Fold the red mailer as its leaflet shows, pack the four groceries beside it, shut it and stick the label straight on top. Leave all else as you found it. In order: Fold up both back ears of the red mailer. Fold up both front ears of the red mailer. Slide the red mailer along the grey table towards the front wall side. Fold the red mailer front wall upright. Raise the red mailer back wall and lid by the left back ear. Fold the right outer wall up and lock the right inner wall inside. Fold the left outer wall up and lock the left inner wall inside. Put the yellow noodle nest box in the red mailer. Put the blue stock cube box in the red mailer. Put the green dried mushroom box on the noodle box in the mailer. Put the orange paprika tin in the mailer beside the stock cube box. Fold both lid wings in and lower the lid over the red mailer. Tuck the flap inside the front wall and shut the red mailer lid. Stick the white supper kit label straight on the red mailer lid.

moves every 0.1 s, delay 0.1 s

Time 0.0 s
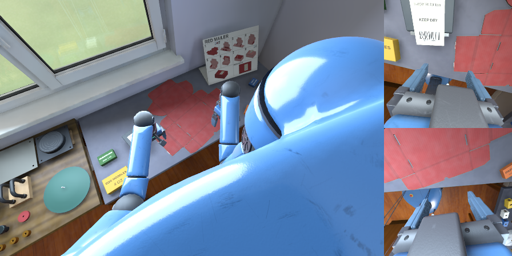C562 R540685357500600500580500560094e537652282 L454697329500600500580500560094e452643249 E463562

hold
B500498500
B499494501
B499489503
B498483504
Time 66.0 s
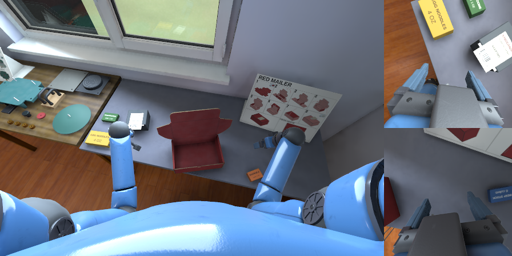C559 R602695337495596527599502514092e561652256 L406690341467592522561503579094e444652252 E498559

R556507498496499498500 L452510514500484495500
R556505498495499499500 L452510515499483495500
R556503498495499499500 L453509516499483496500
R553501498496499498500 L453507517499484496500
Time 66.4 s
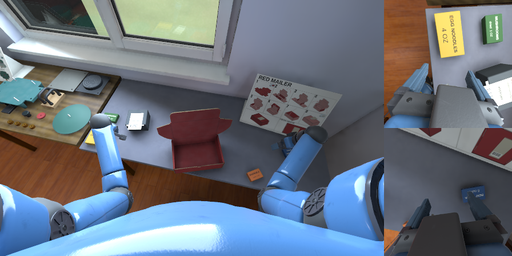C559 R623697336495598522599501515092e570650264 L387694346470594514542500591094e438650264 E498559

R543499497497499498500 L454506518499484495500
R531498497498500499500 L456504518499485496500
R516498498499500499500 L464503515499488497500
R505499499499500499500 L474501511499491497500
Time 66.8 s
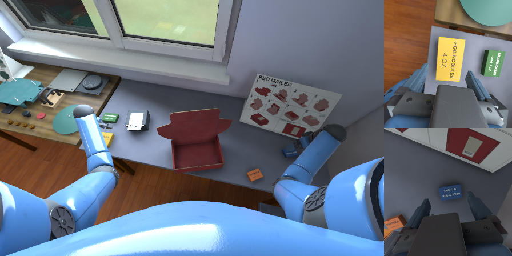C559 R640697335496598518599501516092e582645271 L368697354474596505520500598094e425642280 E498559

R500500500 L487500506500495499500
hold
hold
hold
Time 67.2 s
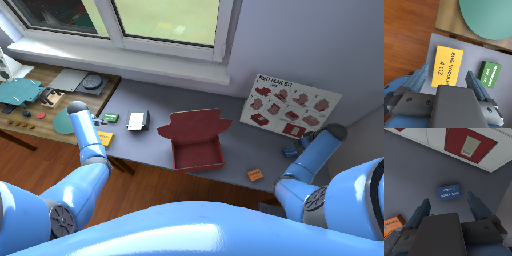C559 R640697335497599517599500517092e583644272 L363697356475597503514500599094e419636286 E498559

L500500500
hold
R500505500500500500497 L499510500
R500515501 L498527500500501500500
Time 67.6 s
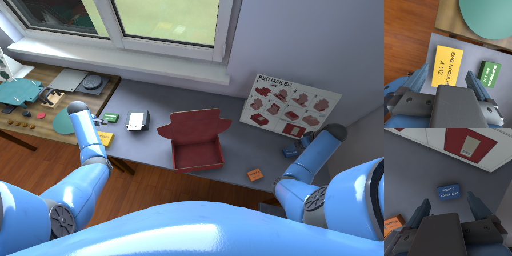C559 R641698335497599517599500517092e583644272 L363699356475597504514500599094e419636286 E498559

R501522501500501500500 L498534500
R501524502 L499528500
R501526501501501499497 L500522500501501501497
R500531500 L500520499
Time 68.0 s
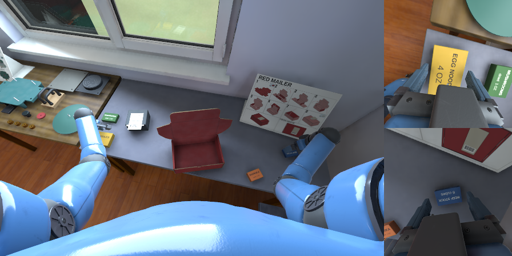C559 R641708336497598517599500515086e583644272 L362711356475597504516500599094e418635288 E498559

R500527499500500500497 L500515499500500500500
R500512500 L500507500
R500502500500500500497 L500501500500500500497
hold
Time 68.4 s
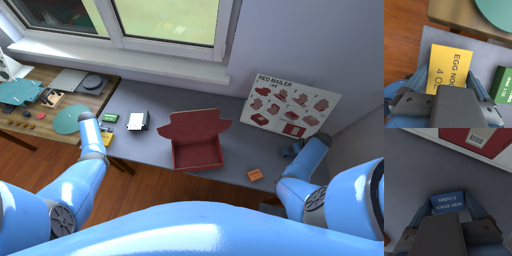C559 R641716336497598517599500515080e584644273 L362715356474597504516500599088e417634289 E498559

R500500499500500500497 L500500500500500500497
hold
R500500500500500500497 L500500500500500500497
hold
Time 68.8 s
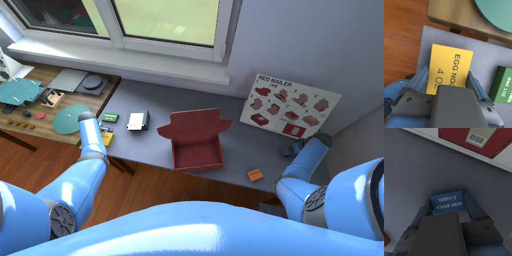C559 R641716336497598517599500515074e584644273 L362715356474597504516500599085e417634290 E498559

R500499500500500500497
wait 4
R500500500 L500500498
hold
hold
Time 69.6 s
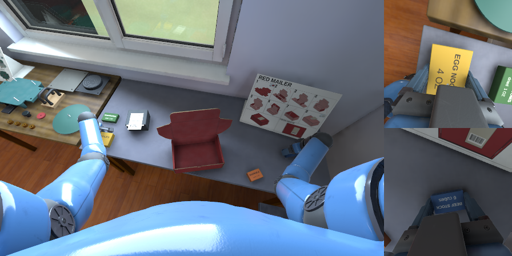C559 R641716336497598517599500515073e584644273 L362715356474597504516500599085e417634289 E498559

hold
R500495500 L499495500
R500489500 L499489500
R500479500 L500479500
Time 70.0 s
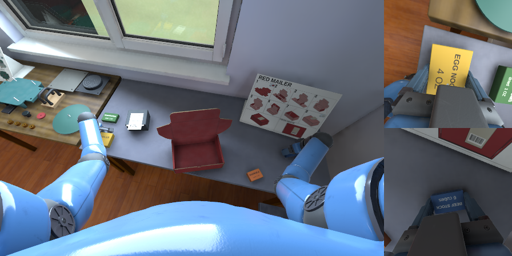C559 R641715336497598517599500515073e584644273 L362715356474597504516500599085e417634289 E498559

R497472499 L504472498500501500500
R480476499501500500500 L520477491500506500500
R461484500502500500500 L538486484500511500500
R452488499502500501500 L546492479500513500500
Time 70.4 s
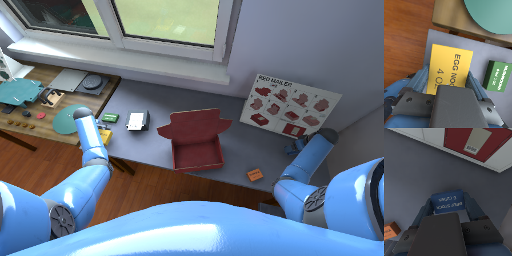C559 R637705336498598518599500515073e580646270 L366705354475597505520500598085e422639283 E498559

R452488499502501501500 L547492478500513501500
R452489500502501501500 L547492477500513501500
R452489500502501501500 L547492477500514500500
R452489500502500501500 L547492477500514500500
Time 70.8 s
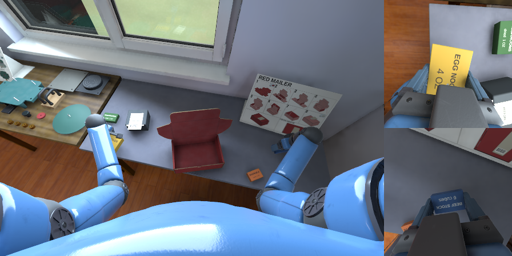C559 R614699336497598521599500514073e565651260 L389701344475596511541500591085e438650263 E498559

R452489500502500501500 L546492477500514500500
R452488500502501501500 L546491477500514500500
R452488500503501501500 L547491477500514500500
R452489500 L547491479500514500500
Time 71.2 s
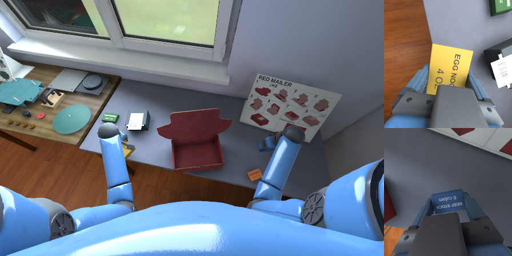C559 R595694336497597524599500513073e559653253 L406697335477596516557500582085e444652251 E498559

R454489500502500501500 L548492480501514500500
R463491500502500501500 L549492481501514500500
R474494500 L549492483501514500500
R486497500 L550493486501514500500
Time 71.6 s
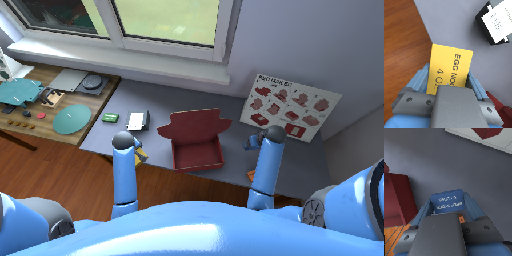C559 R575689336497596527599500512073e554653245 L430692325481596522575500567085e447653233 E498559

L551494488501515500500
L552494491501515500500
L552495495501515500500
L553496499501514500500
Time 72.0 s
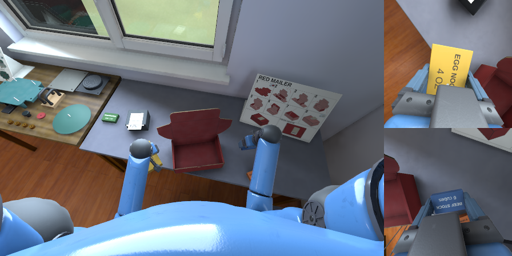C559 R572689336496596527599500513073e554653245 L452689321485595528587499549085e443652229 E498559

L553497503501514500500
L553499508501514500500
L552500512502513500500
L551501516502513500500
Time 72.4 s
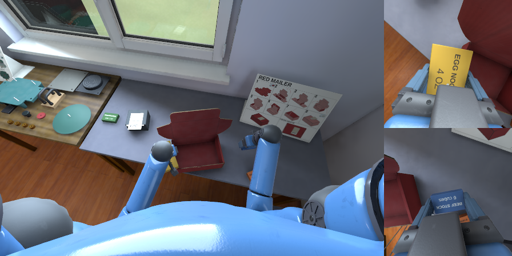C559 R573689336496596527599500513073e554653245 L474688323490594532595500530085e444653237 E498559

L549502518501512500500
L540502517501510500500
L528502513501507500500
L514501507
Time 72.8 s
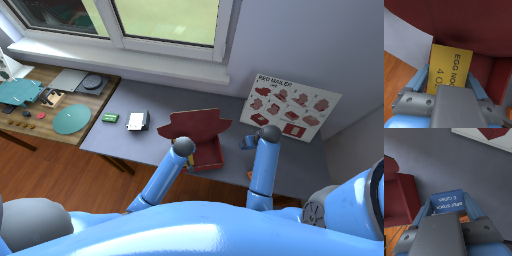C559 R572689336496596527599500513073e554653245 L493689329495594535599500514085e450653247 E498559

hold
hold
hold
R499500499 L500512501504500500500
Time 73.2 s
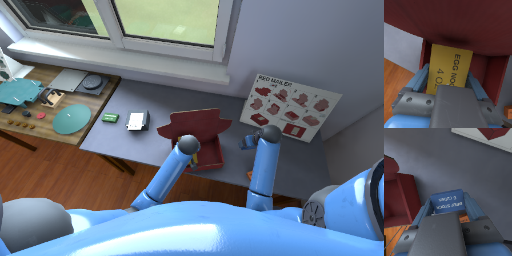C559 R573689336496596527599500513073e554653245 L495689331495593535599500513085e451653248 E498559

R499500499501500500500 L500525502506500501500
R499499498 L499533501498500500500
R498499498 L499535500488500498500
R498500498 L500537500488500498500
